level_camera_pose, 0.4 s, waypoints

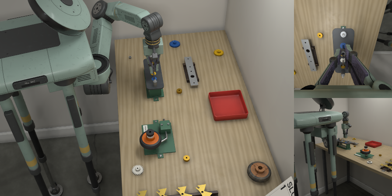R -20 1192 1324, 0 100 0, -100 0 -9, 11. Base. Camera 1337, -3 72 69, 100 4 0
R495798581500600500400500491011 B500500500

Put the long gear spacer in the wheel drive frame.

R495799581500600500400500491000
